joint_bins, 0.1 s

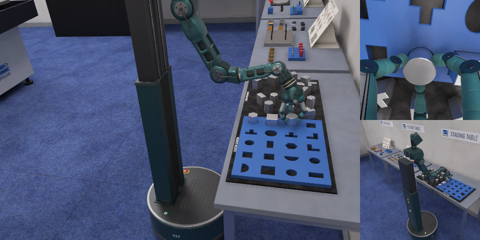R joints -1 20 84 -18 -64 -157, 570 -34 879, 5 -5 -100, -93 36 -6, 44, tips 0 -31 152, 26 15 151, -26 15 152. Torso joints 750. Base. Camera 579 -1426 1708, -32 79 -51, 94 32 -10

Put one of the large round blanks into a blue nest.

128 128 126 128 130 129 51 128 128 128 128 128 128 128 128 128 128 128 128 128
